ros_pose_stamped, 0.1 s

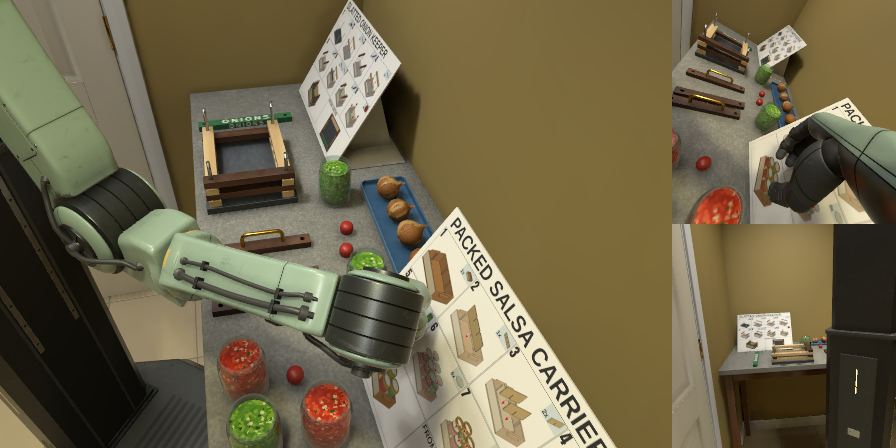R 586 55 152, 0 0 -100, -6 100 0, 35, tips 19 29 148, 31 83 150, 8 83 150, -13 49 79. Base. Camera 674 -303 711, -28 68 -68, 91 40 2
pose: {position: {x: 0.5863, y: 0.0549, z: 0.1524}, orientation: {x: -0.030, y: 1.000, z: 0.002, w: 0.002}}
gripper: {position: 0.0355}
thumb: {thumb_x: 0.0194, thumb_y: 0.0286, thumb_z: 0.1483}
index: {index_x: 0.0312, index_y: 0.0835, index_z: 0.1500}
middle: {middle_x: 0.0078, middle_y: 0.0830, middle_z: 0.1502}
ring: {ring_x: -0.0135, ring_y: 0.0487, ring_z: 0.0792}
base: {forward: 0.0000, left: 0.0000, turn_left: 0.000}

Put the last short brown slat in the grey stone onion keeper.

pose: {position: {x: 0.5853, y: 0.0551, z: 0.1531}, orientation: {x: -0.030, y: 1.000, z: 0.002, w: 0.002}}
gripper: {position: 0.0354}
thumb: {thumb_x: 0.0196, thumb_y: 0.0284, thumb_z: 0.1482}
index: {index_x: 0.0312, index_y: 0.0837, index_z: 0.1500}
middle: {middle_x: 0.0078, middle_y: 0.0829, middle_z: 0.1502}
ring: {ring_x: -0.0135, ring_y: 0.0490, ring_z: 0.0787}
base: {forward: 0.0002, left: 0.0000, turn_left: 0.000}
